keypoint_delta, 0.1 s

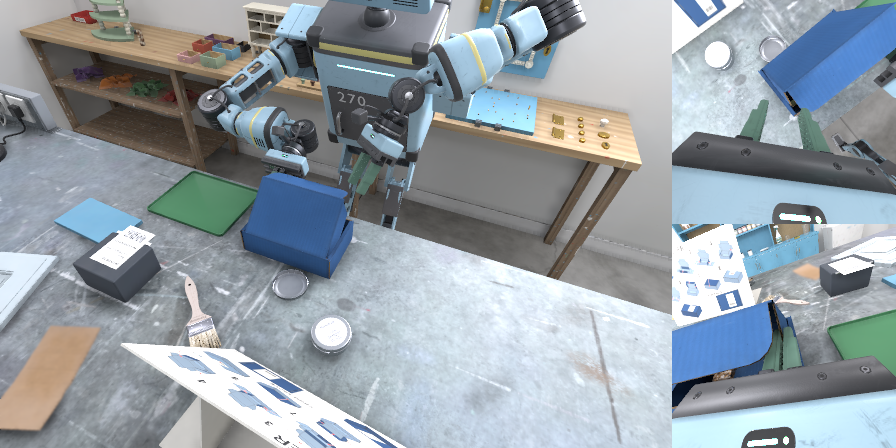R -159 589 736, -41 25 -88, -90 5 43, 2. L 60 507 670, -43 84 -32, -30 20 93, 43. Base. Camera 698, 2 69 73, 100 -2 0

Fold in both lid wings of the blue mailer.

R500500500496500502504500498 L471487488529517551511519515 B500500500
